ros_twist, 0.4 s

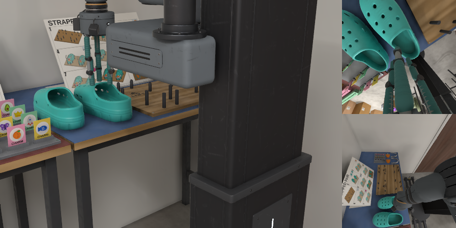R 510 -34 126, -1 0 -100, 6 -100 -1, 44. Base. Camera -588 657 449, 71 -63 -32, -66 -75 0

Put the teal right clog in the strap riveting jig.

twist: {linear: {x: -0.001, y: 0.000, z: -0.010}, angular: {x: 0.00, y: 0.00, z: 0.00}}
gripper: {position: 0.034}
cmd_vel: {linear: {x: 0.000, y: 0.000}, angular: {z: 0.000}}
